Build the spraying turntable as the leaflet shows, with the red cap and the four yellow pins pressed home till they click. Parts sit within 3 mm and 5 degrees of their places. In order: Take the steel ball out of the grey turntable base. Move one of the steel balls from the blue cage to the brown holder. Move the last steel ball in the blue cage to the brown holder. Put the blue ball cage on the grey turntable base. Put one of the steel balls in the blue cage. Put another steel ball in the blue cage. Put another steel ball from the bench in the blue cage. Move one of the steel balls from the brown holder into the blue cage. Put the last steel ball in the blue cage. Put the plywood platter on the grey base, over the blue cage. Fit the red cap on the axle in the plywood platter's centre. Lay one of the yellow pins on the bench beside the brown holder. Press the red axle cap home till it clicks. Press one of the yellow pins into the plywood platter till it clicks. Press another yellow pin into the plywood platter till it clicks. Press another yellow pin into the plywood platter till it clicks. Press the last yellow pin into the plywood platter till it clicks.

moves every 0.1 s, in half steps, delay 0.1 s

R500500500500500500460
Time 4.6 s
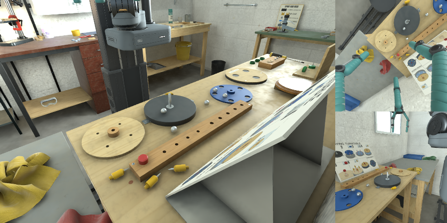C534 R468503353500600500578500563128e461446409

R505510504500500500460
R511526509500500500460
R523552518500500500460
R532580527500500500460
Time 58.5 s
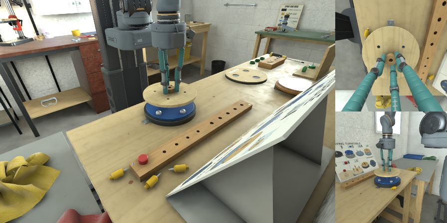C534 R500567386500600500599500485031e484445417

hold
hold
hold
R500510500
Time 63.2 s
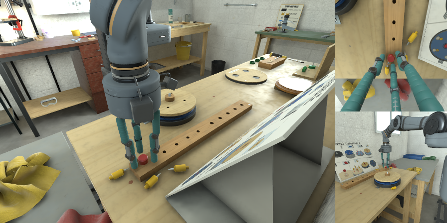C534 R482580322500600500599500484036e473493379

hold
hold
hold
hold
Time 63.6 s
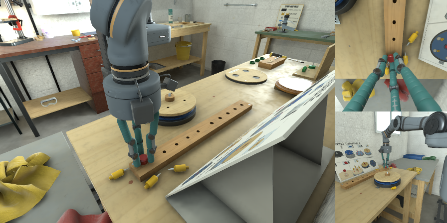C534 R482580322500600500599500485023e473493379

hold
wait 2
R500484500
R502466505
R507456529e496430520
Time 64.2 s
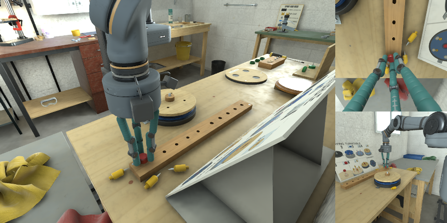C534 R482578322500600500599500485023e473492379

R514456554e498402534
R520460580e500394550
R528466601e504398561
R531474616
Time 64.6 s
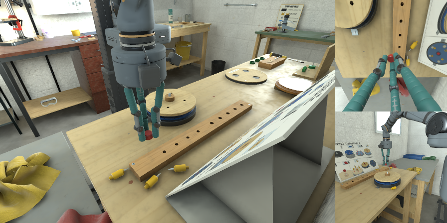C534 R486569335500600499599500485023e472473386

R530478622
R531484625
R531486625
R530490622
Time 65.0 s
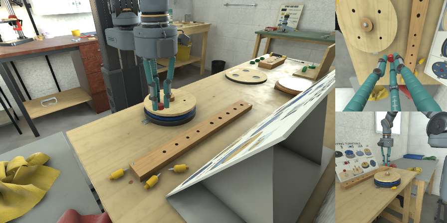C534 R493564361500600498599499485023e475454402

R532496618
R526500596
R517506566
R506506535
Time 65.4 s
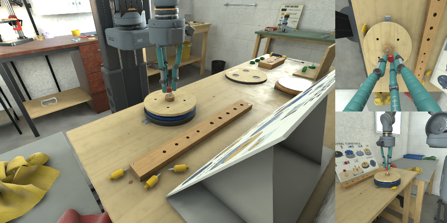C534 R499563383500600499599500485023e479445416

R501504513
hold
R501500498500500500500
hold
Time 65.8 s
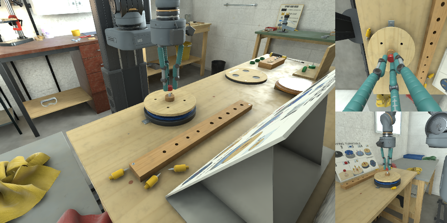C534 R499564386500600500599500485023e480444417

R500506500
R502512501
R502514501
R500512500
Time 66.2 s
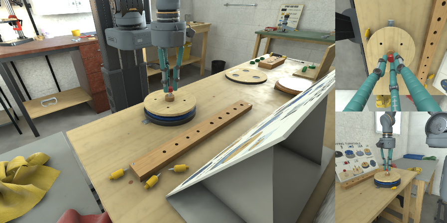C534 R499566386500600500599500485023e480445417

R500510500
R500508500
R500508500
R500508500
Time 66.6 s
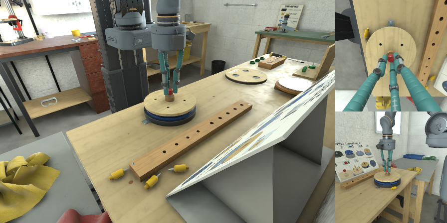C534 R499568386500600500599500485023e481446415

R500506500
hold
hold
hold
R500504500
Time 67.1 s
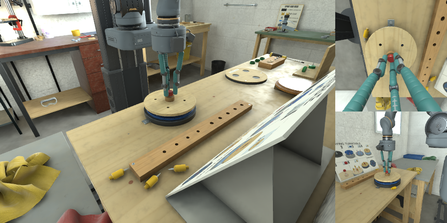C534 R499569386500600500599500485023e482447414

R500508500
R500510500
R500514500
R500518500
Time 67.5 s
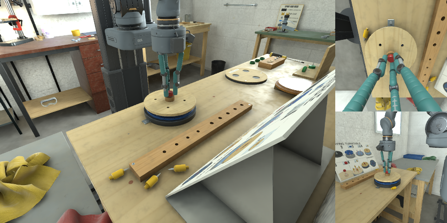C534 R499569386500600500599500485023e482447414

R501518498
R501520498
hold
hold
R501512498
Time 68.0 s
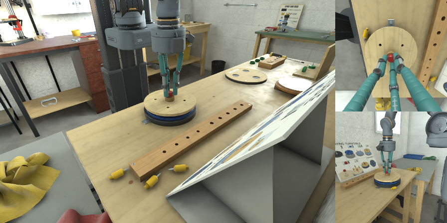C534 R499570386500600500599500485023e482447414

R501506498
R501500498
R501496498
hold
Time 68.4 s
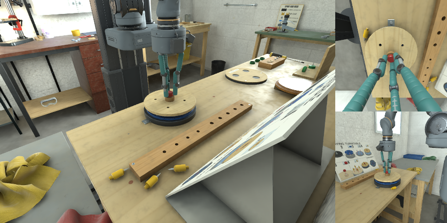C534 R499570386500600500599500485023e482447414

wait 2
R501498498500502500511
hold
R501498498500500500500
R499500502500498500500
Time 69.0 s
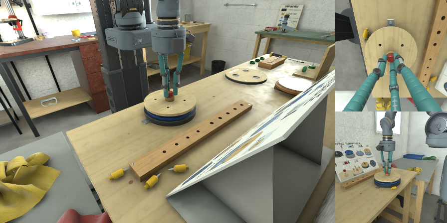C534 R499569386500600500599500484027e482447414

hold
hold
R500500500
hold
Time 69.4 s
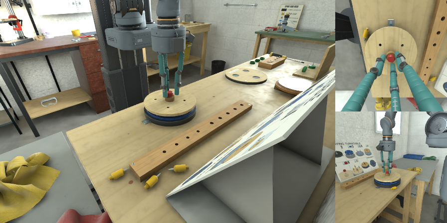C534 R499569386500600500599500485034e482447414

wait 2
R500486500
R499472502500496500500
R499466513500480500500
R498472525500460500528
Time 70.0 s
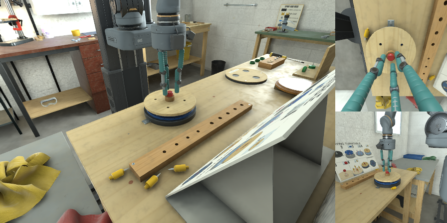C534 R499566386500600500599500486034e481445416

R497482538500440500500
R495494548502426501500
R494502550502420501500
R495506548500420500500
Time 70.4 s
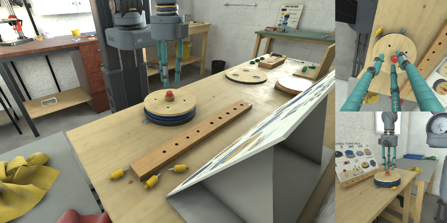C534 R499562394500600499596500528048e477441423

R495508546500418500500
R495510546502418501500e490500513
R496516544502418501500e485508509
R494520543502420501500e485512509
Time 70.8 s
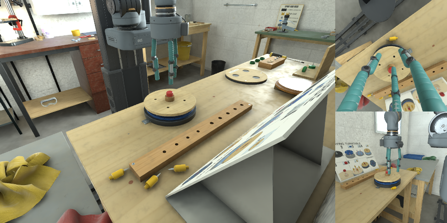C534 R498564404500600499561501579062e476440428

R494526543502424501500e492514509
R496528540503430499500e498520506
R497528527503448499500e499520502
R499522513501470498500e500516500
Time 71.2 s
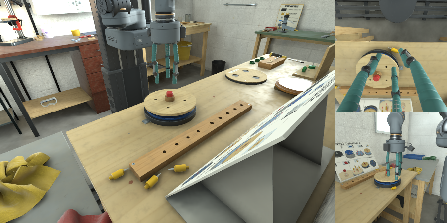C534 R496569414500600499508501600062e474443430

R500512504500486500500e502510501
hold
R500500500
hold
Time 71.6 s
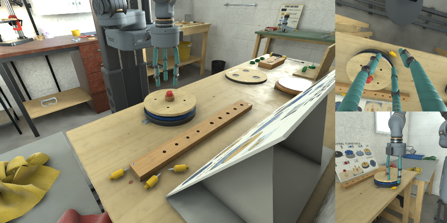C534 R496572415500600499492501600062e475446430

R498500499503500499460
R500502500500500500460
R500504500500500500460
R502514501500498500460
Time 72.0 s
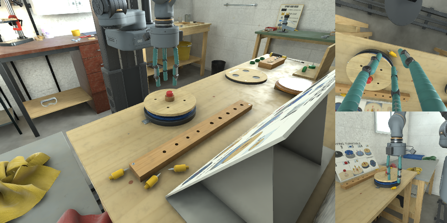C534 R496572415500600500493500600056e474446430

R501526498500498500461
R498536499500498500500
R500540500
R499532502
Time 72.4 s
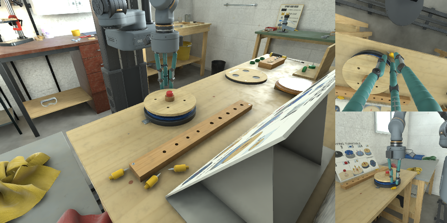C534 R496578415500600500491500600022e478449427

R500520500e504520495
R500514500e501514498
R499512502e500512500
R499508506
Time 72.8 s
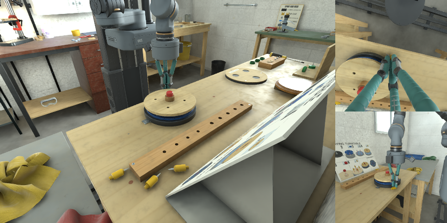C534 R496583415500600500491500600008e481453425

R497504512
R496504514
R495504515
R495504515
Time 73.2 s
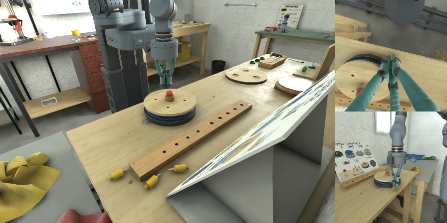C534 R496583417500600499491501600008e480454427

R495504515
R497502512502500501500
R498502510e491502507
R499498506e488500508
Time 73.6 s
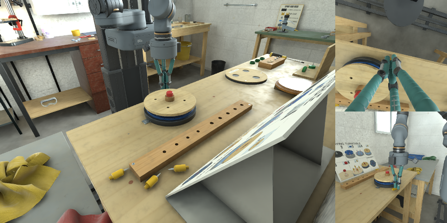C534 R495583420501600499491501600008e480453428

R498496504e494496504
R499496502e498498499
Re498500499
hold
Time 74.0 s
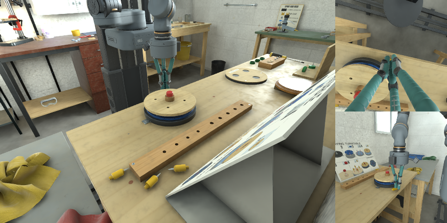C534 R495583421500600500491500600008e479453430

R500500500
hold
R500498500
R500490500
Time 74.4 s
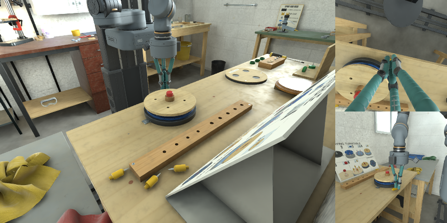C534 R495583421500600500491500600008e479453430

R500480500
R502474496501500494500
R503474493504500486540
R502480490504500486540
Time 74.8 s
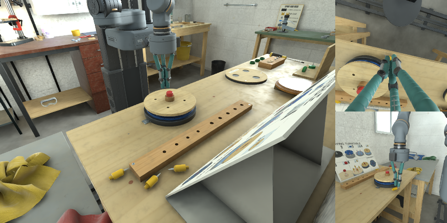C534 R495578421503600500491500600008e475450431

R504488491503500488540
R506494496502500494540
R503498499501500498540
hold
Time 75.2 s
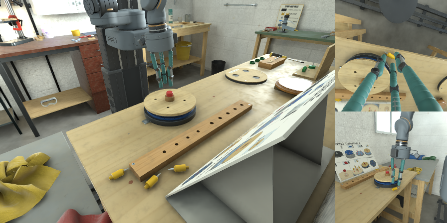C534 R496576419510599503491498600035e468449431

hold
hold
hold
hold
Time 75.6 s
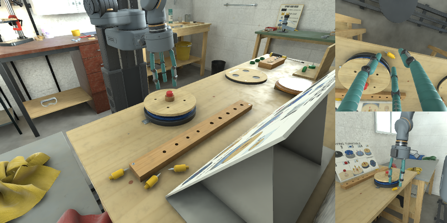C534 R496576419510599502491499600062e468449431

R500514491502502501473
R500528485
R499538487500502500500
R501542494
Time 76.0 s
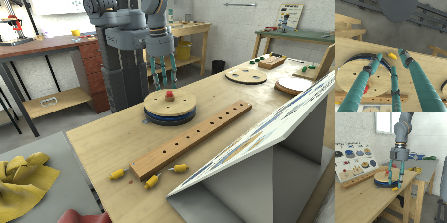C534 R496580417510599503492498600054e469452429

R501534498
R500522500
R500510500500502500500
R500506500500502500477
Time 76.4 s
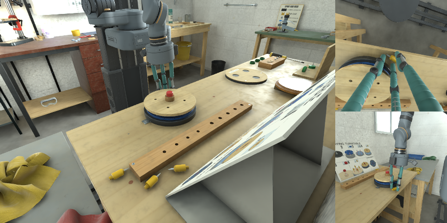C534 R496586416510599502493498600035e472458427

hold
hold
R503504503503498499500
hold
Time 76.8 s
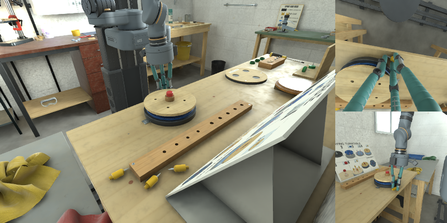C534 R495586416509600502494499600022e472457427

hold
R504504502501500498500
hold
hold
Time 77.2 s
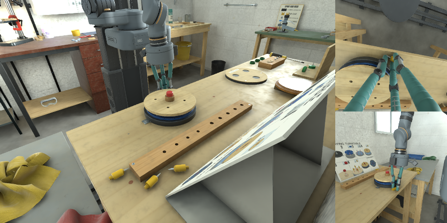C534 R495586416510600502493499600021e472458427

R504488502500500500500
R503472499497498501500
R499468497494496504500
R502474501491494507500
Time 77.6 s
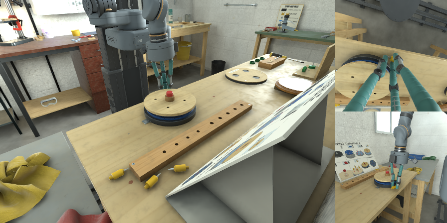C534 R496582416510600501492500600021e472455428

R505480504489492506500
R506482502486492507500
R503480499483492508500
R500474496477488514500e441514581
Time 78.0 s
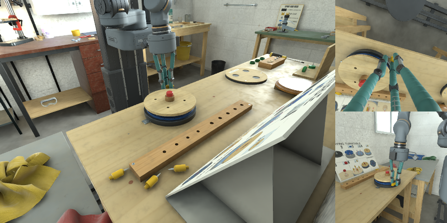C534 R497578417508600495486506599021e479447428

R502462490461480525500e474504591
R504436491449470541500e442518634
R503412488436462557500
R497504497502500501500e462512516
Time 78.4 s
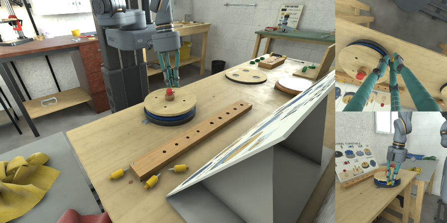C534 R504576412512597479483523596023e479448432

R464528522523510501500e475510493
hold
Re506502496
hold
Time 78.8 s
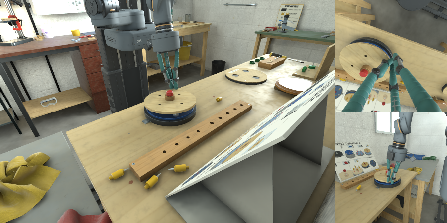C534 R502576412512598482484520597017e475450434

R505504498
hold
hold
hold
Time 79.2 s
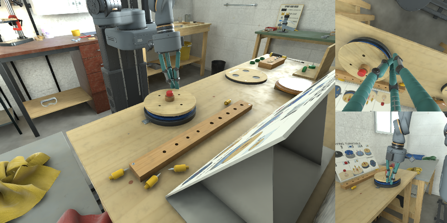C534 R503577412512598483484519597017e477449434

hold
hold
hold
hold
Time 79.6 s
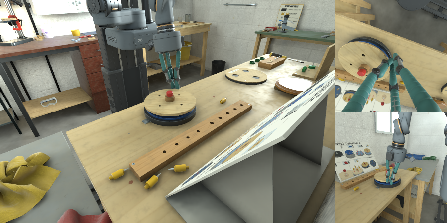C534 R503577412512598483484519597017e476449434

hold
hold
hold
hold
